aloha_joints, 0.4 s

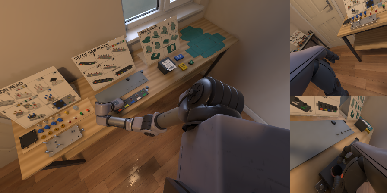R joints 19 -5 59 -37 -94 117, 460 -330 21, 1 2 -100, -38 -92 -2, 19, tips 14 23 108, 23 68 109, 5 44 64, -12 42 57, -28 39 51. L joints -29 19 141 8 -74 16, 321 310 187, 0 0 -100, -100 0 0, 96, tips 15 12 123, 26 -105 124, 5 -106 125, -16 -106 122, -40 -102 103. Torso joints 612. Base. Camera 176 -61 865, 11 -43 -89, -97 -25 0
[-0.501, 0.339, 2.456, 0.143, -1.290, 0.272, 1.00, 0.015, 0.012, 0.123, 0.026, -0.105, 0.124, 0.005, -0.106, 0.125, -0.016, -0.106, 0.122, -0.040, -0.102, 0.103, 0.328, -0.085, 1.030, -0.645, -1.643, 2.050, 0.20, 0.014, 0.023, 0.108, 0.023, 0.068, 0.109, 0.005, 0.044, 0.064, -0.012, 0.042, 0.057, -0.028, 0.039, 0.051, 0.612, 0.000, 0.000, 0.000]

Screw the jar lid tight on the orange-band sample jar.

[-0.499, 0.337, 2.455, 0.142, -1.291, 0.270, 1.00, 0.015, 0.012, 0.123, 0.026, -0.105, 0.124, 0.005, -0.106, 0.125, -0.016, -0.106, 0.122, -0.040, -0.102, 0.103, 0.081, -0.061, 1.363, -0.664, -1.228, 1.296, 0.19, 0.014, 0.024, 0.108, 0.023, 0.069, 0.109, 0.005, 0.043, 0.073, -0.011, 0.040, 0.065, -0.027, 0.038, 0.058, 0.612, 0.000, 0.000, 0.000]
